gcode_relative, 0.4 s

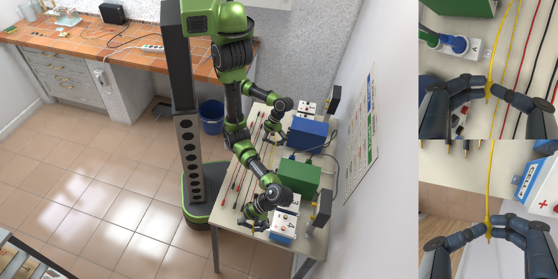R 116 -639 113, -4 -13 -99, 99 -15 -2, 4, tips 0 -10 127, 12 11 130, -12 10 130. L 338 -190 63, 20 -38 -90, -91 28 -31, 5, tips 0 11 126, 12 -11 129, -12 -11 129. Base. Camera -62 -1065 1180, 4 65 -76, 99 -10 -4

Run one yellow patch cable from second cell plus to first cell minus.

T1 G91 G1 X8.1 Y39.0 Z69.2 A-3.7 B10.0 C12.3 S0.0
T1 M100 (thumb) 0.0 1.1 -0.1
T1 M100 (index) 0.0 -1.0 0.0
T1 M100 (middle) 0.0 -1.1 0.7
T2 G91 G1 X-0.1 Y13.6 Z22.4 A-9.9 B1.9 C1.9 S0.0
